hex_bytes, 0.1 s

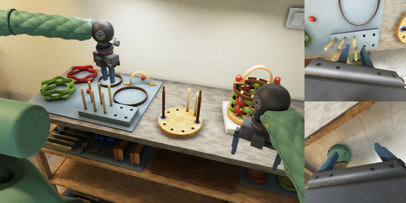R 300 579 539, 0 100 0, 85 0 -53, 110. L -194 539 961, 1 100 0, 77 0 -63, 34. Camera 718, -1 57 82, 100 1 0

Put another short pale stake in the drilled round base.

8068028048008007FF0008077FF8278008007FFB11
